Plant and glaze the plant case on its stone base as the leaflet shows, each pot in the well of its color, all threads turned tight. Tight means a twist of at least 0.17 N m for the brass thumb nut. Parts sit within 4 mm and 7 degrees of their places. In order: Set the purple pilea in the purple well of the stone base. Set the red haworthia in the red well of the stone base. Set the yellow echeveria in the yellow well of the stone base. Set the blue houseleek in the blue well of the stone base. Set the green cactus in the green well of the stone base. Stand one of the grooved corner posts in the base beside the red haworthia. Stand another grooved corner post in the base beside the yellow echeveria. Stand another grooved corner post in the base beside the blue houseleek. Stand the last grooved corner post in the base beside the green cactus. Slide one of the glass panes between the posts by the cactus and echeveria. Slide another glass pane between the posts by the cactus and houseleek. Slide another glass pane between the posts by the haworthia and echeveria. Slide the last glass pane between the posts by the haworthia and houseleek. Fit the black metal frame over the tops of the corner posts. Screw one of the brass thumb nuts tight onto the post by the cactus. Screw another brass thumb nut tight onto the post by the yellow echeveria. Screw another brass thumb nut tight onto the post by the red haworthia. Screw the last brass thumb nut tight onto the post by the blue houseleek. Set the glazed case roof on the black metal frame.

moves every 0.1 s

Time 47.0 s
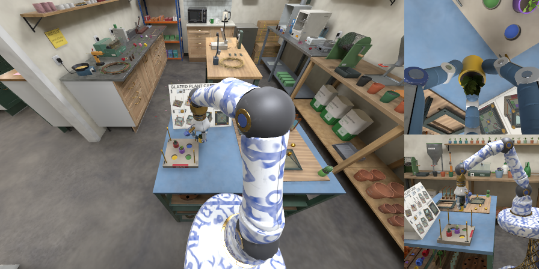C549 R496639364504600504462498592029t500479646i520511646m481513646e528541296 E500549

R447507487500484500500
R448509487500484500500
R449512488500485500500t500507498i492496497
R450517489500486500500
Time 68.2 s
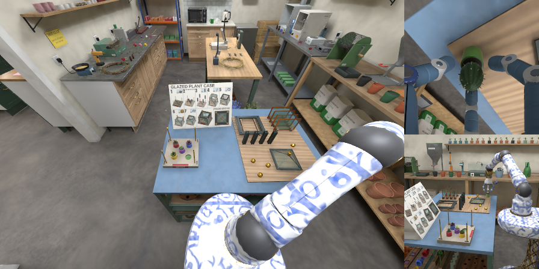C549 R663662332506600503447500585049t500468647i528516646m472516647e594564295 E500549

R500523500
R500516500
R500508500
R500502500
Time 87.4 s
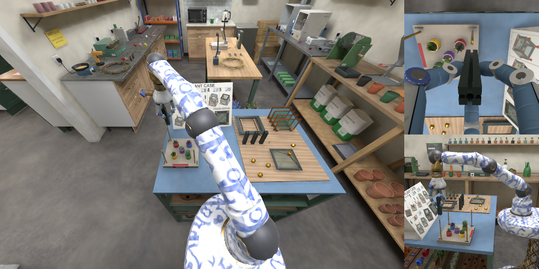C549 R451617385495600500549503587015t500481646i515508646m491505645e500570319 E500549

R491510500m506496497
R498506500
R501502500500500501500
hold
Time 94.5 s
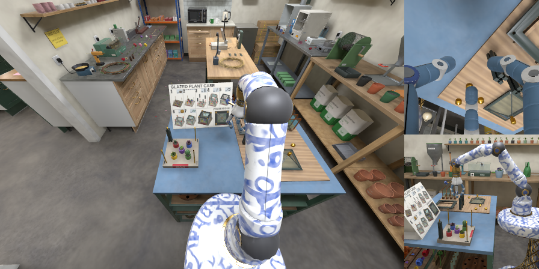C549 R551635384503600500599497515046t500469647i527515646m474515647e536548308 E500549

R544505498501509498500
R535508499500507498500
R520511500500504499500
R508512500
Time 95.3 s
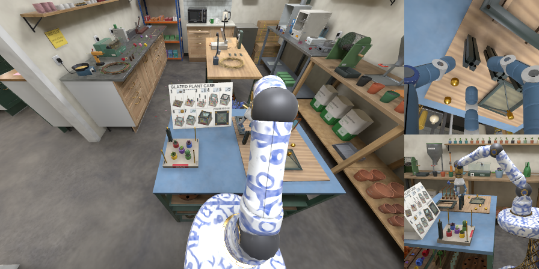C549 R567641384505600500600495504046t500469647i527516646m474515647e541550311 E500549

hold
hold
R499506500t500502500i499499500m501499500e503501501
R499514501t500504499i496497499m504498499
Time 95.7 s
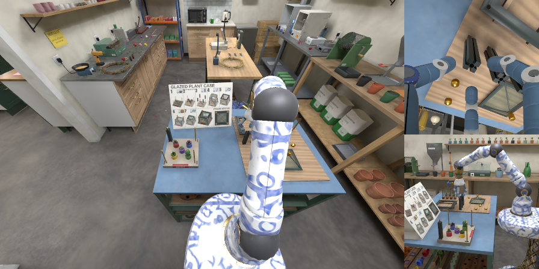C549 R567643384505600500600495503045t500470647i526515646m474515647e541550312 E500549

R500521502t500502500i499499500m501499500
R500525502t500503499i496498499m504498499
R500526500t500499500i501501500m499501500
R500524499
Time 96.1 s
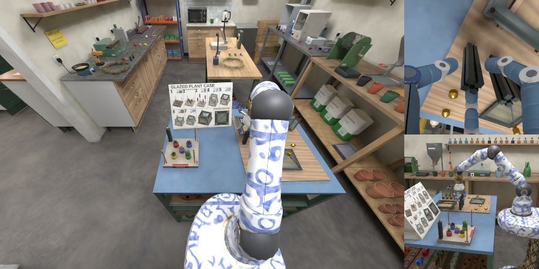C549 R567653385505600500600495503040t500472646i524514646m476514646e541553315 E500549

R500519500
R500513500i501500501
R500506500
hold
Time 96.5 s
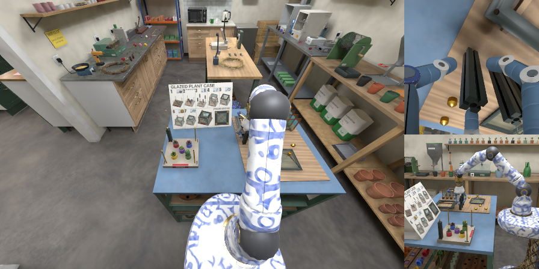C549 R567658385505600500600495503043t500471646i525514647m475515646e542555317 E500549

hold
Rt500502501i497499500m502499501
Rt500504501i495497500m503498501
Rt500505500m504498500
Rt500506500i495497500m505497500
Rt500506500i495497500m505497500
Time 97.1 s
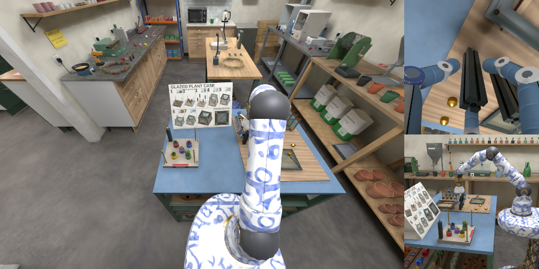C549 R567658385505600500600495503035t500475647i521512647m478513647e542555317 E500549

Rt500505500i495497500m505497500
Rt500506500i495497500m505497500
Rt500506500i495497500m505497500
Rt500506500i497499500m501499500
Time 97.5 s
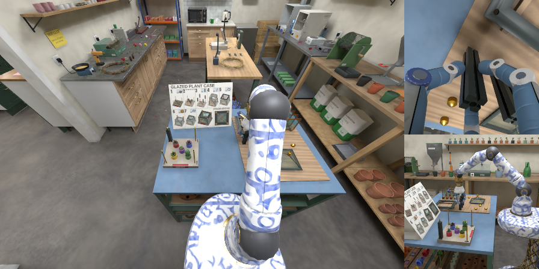C549 R567658385505600500600495503022t500482647i516509647m482510647e542555317 E500549

Rt500506499i499500499
Rt500503498i493497497m507496497
Rt500506497i488493494m513493494
R500499500t500508495i485491492m517491491
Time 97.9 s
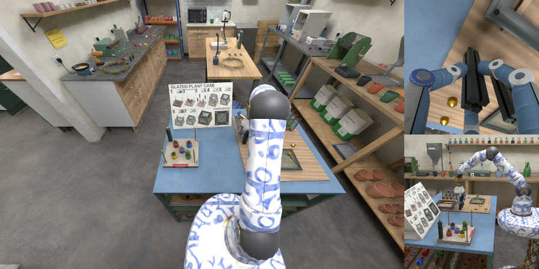C549 R567658385505600500600495503018t500485646i515508647m483509647e542555317 E500549

R500494500i486493493m516493492
R500487499
R498479499500499500500i485495493
R494473498500497500500
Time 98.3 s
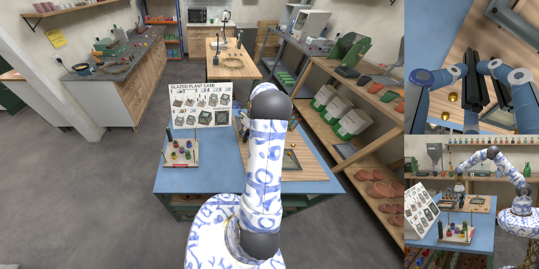C549 R567653385505600500600495504016t500486646i515507647m484508647e541553315 E500549

R483473494500493500500
R470475490500490500500
R460480487500488500500
R455484485499486501500
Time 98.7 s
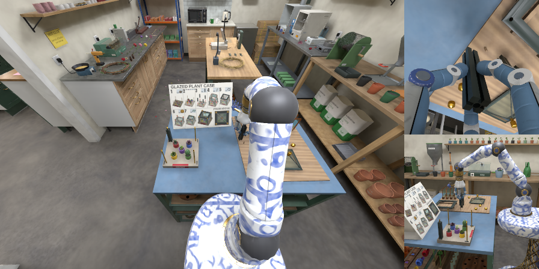C549 R558643382505600501599495515016t500486646i515507647m484508647e537547307 E500549

R453486484499483501500t500507497m515495493
R453487484499482500500
R453488484500482500500
R452488484500481501500
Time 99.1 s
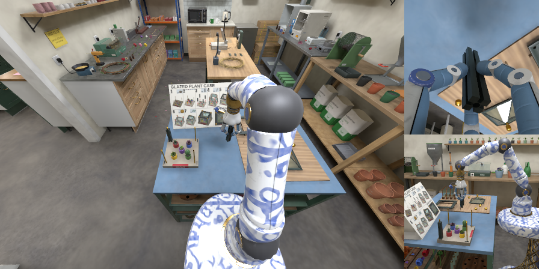C549 R535637374505600502591495542016t500486646i515507647m484509647e532542298 E500549

R452488484499480501500
R453487484499480501500
R453488485500480501500
R453488485500479500500i484496493
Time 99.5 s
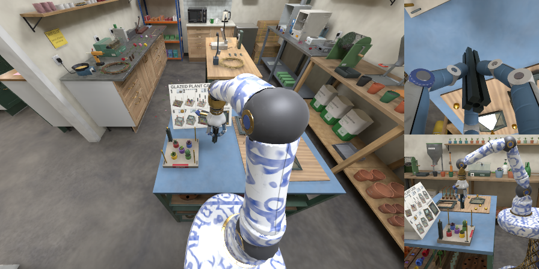C549 R514632367503600503574496567016t500486646i515507647m484509647e529539291 E500549

R452488484500479500500
R453487484500480501500
R454487484500480501500
R453488485500480500500
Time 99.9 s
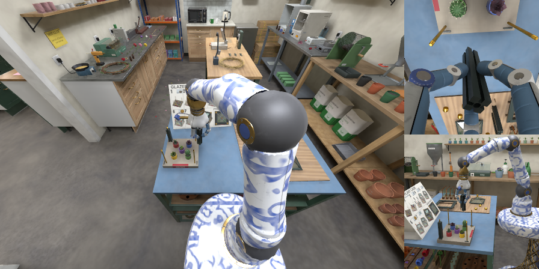C549 R493627359502600504550495587016t500487646i515508647m484509647e526538287 E500549

R452488485500481500500
R452488484499481500500
R453488484500482500500
R453488485500483500500t500506497i484495492m516496492
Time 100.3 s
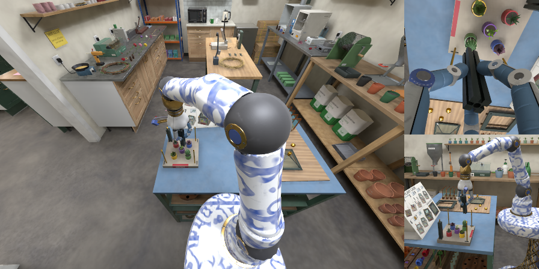C549 R475622353502600505526495596016t500487646i515508647m484509647e521539287 E500549

R454488485500485500500
R455489485500486501500
R462493487500489501500
R472498491500493500500
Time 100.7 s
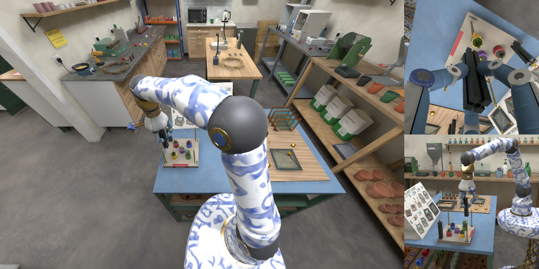C549 R454617346501600505503495600016t500487646i515508647m484509647e514542289 E500549

R483505495500496500500
R493508498500497501500
R499506499
hold
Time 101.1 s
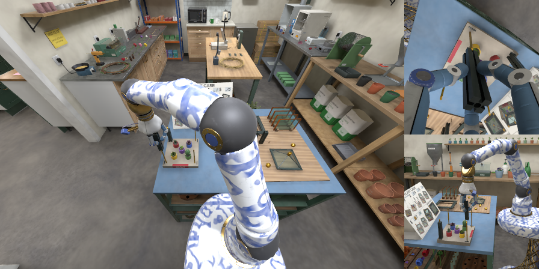C549 R449620344500600505498495600016t500487646i515508647m484509647e511543290 E500549

R500500500t500505498
hold
hold
R501502500502501501500
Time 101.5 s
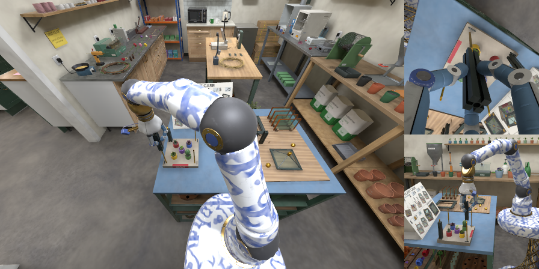C549 R449620344500600505498495600017t500486646i515508647m484509647e511543290 E500549

R500504500503502502500
R500503500502501502500
hold
hold
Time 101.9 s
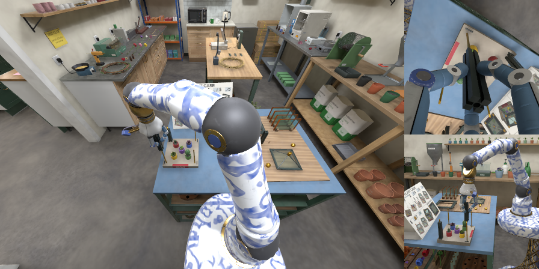C549 R449621345498600508500492600017t500486646i515508647m484509647e512542289 E500549

Rt500504498i483496492
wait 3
R500500500499500500500
R500501500
R500503500
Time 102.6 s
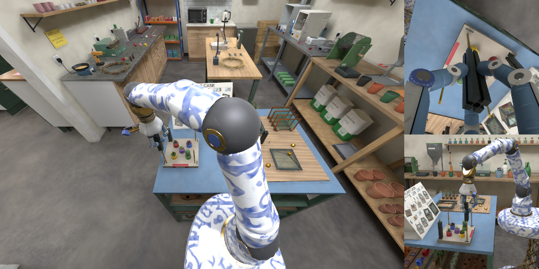C549 R449621345498600507500493600017t500486646i515508647m484509647e512542290 E500549

R500505499i483496491
R501506500
R501505500
R500505500
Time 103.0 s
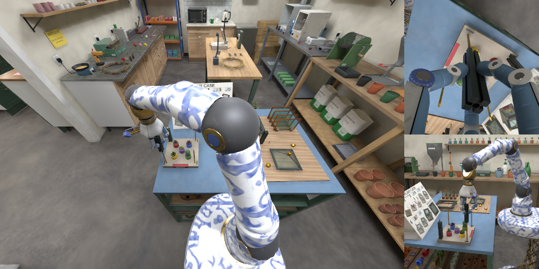C549 R449624344498600507500493600017t500486646i515508647m484509647e512542290 E500549

R500505500
R500505500
R500499500
Rt500503499m516496493
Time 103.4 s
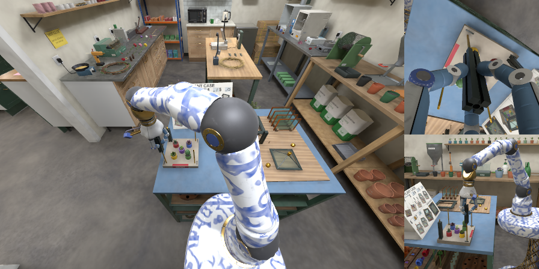C549 R449625345498600507500493600017t500486646i515508646m484509646e512543290 E500549

R500500500
hold
hold
hold
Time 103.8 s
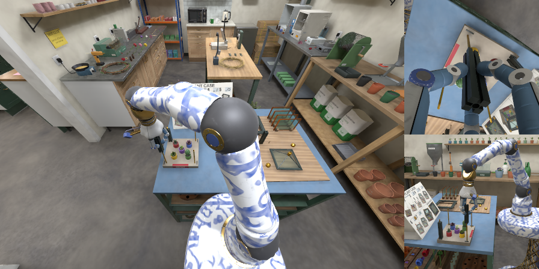C549 R449625345498600507500493600017t500486646i515508646m484509647e512543290 E500549

hold
R501500499
R502500499
R502500499
R501500499i483496492
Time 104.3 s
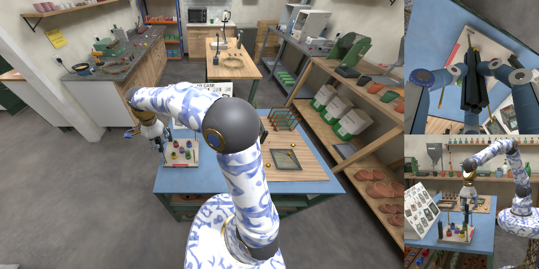C549 R449625344498600507500493600017t500486646i514508646m484509647e512542290 E500549

R500500500m517496492
R499500501
R498500502
R498500502
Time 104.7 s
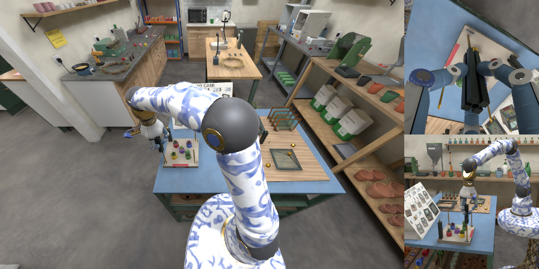C549 R449625344498600507500493600017t500486646i515508646m484509647e512543290 E500549

hold
R501500499
hold
hold
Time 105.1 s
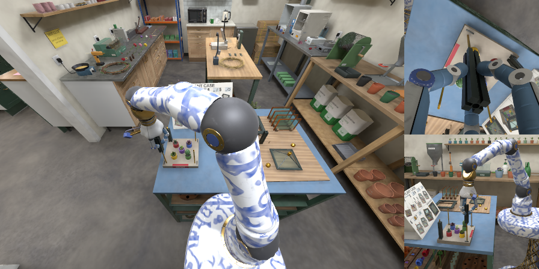C549 R449625344498600507500493600017t500486646i515508646m484509647e512543290 E500549

hold
R501500500
hold
R502500500
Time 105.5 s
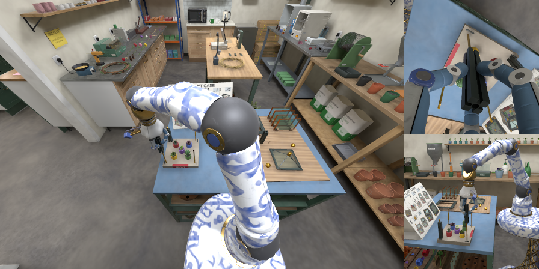C549 R449625344498600507500493600017t500486646i515508646m484509647e512543290 E500549

R502500500
hold
R499500500
R498500499
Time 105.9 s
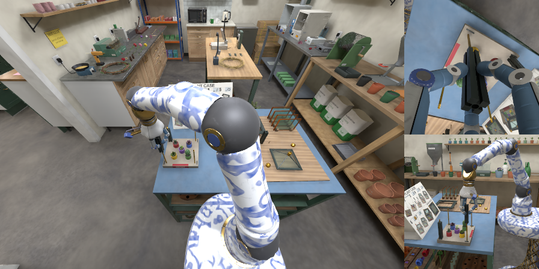C549 R449625344498600507500493600017t500486646i515508646m484509647e512542290 E500549

R497500499
hold
R501500500
hold
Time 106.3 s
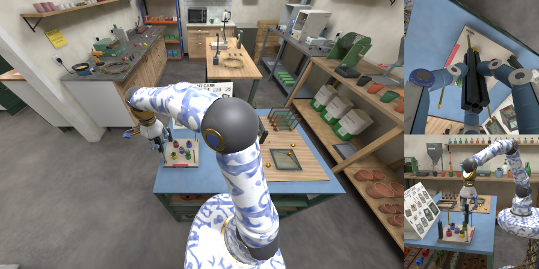C549 R449625344498600507500493600017t500486646i515508646m484509646e512543290 E500549

hold
hold
R501500501
hold
hold
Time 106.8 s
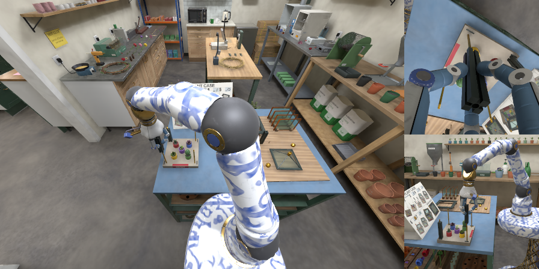C549 R449625344498600507500493600017t500486646i515508646m484509646e512543290 E500549

R500500501
hold
R500500499
R500500497
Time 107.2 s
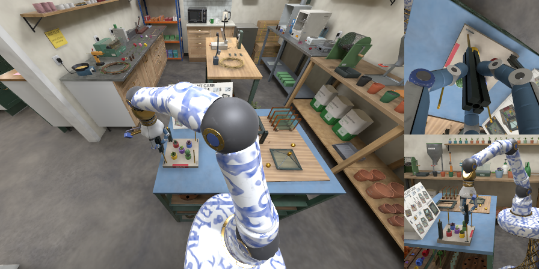C549 R449625344498600507500493600017t500486646i515508646m484509646e512543290 E500549

R500500497
Ri484497492
R500500501i484497493
Rt500504498
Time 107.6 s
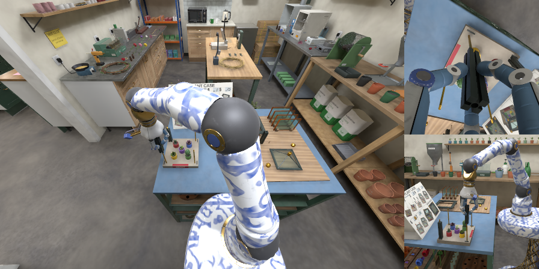C549 R449625344498600507500493600017t500486646i515508646m484509646e512542290 E500549

R501500501
hold
hold
hold
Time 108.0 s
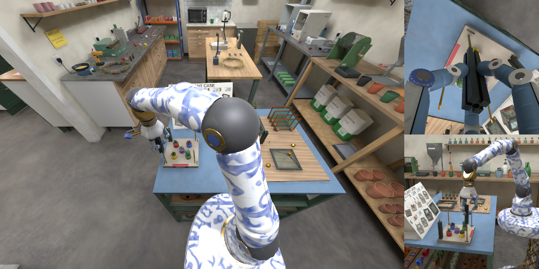C549 R449626344498600507500493600017t500486646i515508646m484509646e512542290 E500549

R500507500
R499516500499500499500
R499526500
R500532500499500499500
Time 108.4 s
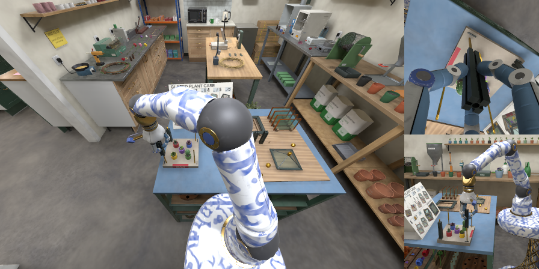C549 R449632344499600506500494600017t500486646i515508647m484509646e510544292 E500549

R501534500
R501534500500500499500
R501533500
R501531500
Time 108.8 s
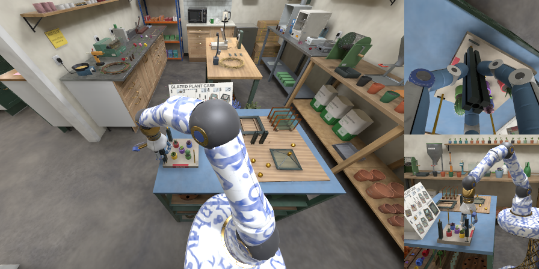C549 R449649344500600506500494600017t500487646i515508647m484510646e507547296 E500549

R501524500
R501516500i483497492
R501507500
hold
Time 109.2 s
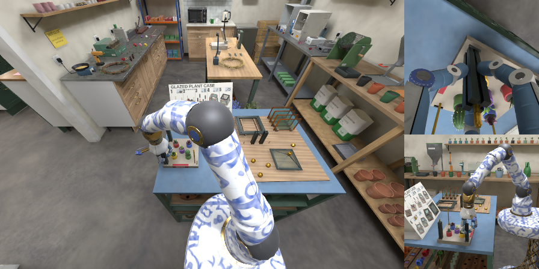C549 R449655344500600506500494600017t500487646i515508647m485510646e504550298 E500549

hold
Rt500501500i491498497m508498497
R501499500t500499500i499500500m501500500
Ri501500500m499500500
R500498500t500498500i501501500m499501500
R500490500t500498500i501501500m498501500
R500480500t500497500i501502500m498502500
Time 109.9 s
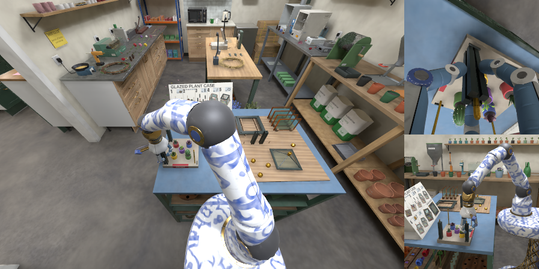C549 R449652344500600506500494600022t500484646i518509647m482511647e505549297 E500549

R501467500t500490500i506505499m493504499
R502460500500501500500t500486500i509506499m490506499
R508462502500503500500m492504500
R516469505499506500500
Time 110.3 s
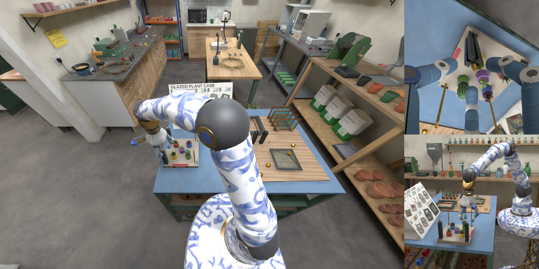C549 R452636345500600506503494600044t500471646i526515646m474515646e510545293 E500549

R530478509499510500500
R542486513499512500500
R549493514499514500500
R550498515500515500500
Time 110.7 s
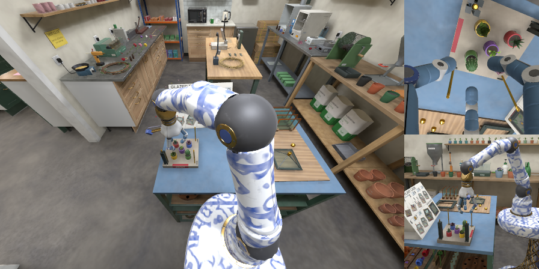C549 R470631351500600505522495597046t500470646i527515646m473516647e518540289 E500549

R550500515500516500500
R551501515499517499500
R552503515499518499500
R551503516500519499500
